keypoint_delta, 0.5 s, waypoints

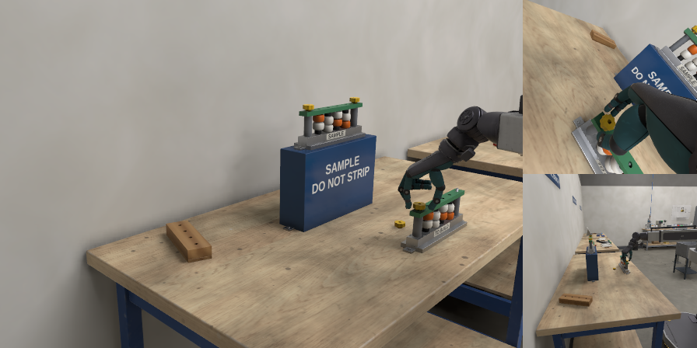R 390 407 1183, 1 100 1, -93 1 36, 38, tips 15 21 122, 24 74 123, 7 74 123, -8 31 78, -18 32 70. Base. Camera 526, 0 27 96, 100 0 0

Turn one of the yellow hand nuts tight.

R502500503483499538513499459t500506500i500492500m500493500r500500499l500500501 B500500500
